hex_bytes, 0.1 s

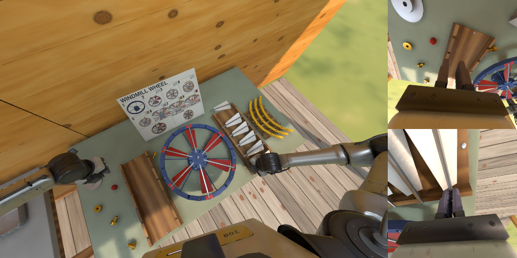R 325 757 74, -1 100 0, 51 0 -86, 6. L -390 606 39, 1 100 0, 79 -1 62, 18. Base. Head -15 69. Camera 800, 0 93 36, 100 0 0

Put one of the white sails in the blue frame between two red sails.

7FE8017B67FF7FE7F2FF1800800800800800800CF4800800800800800
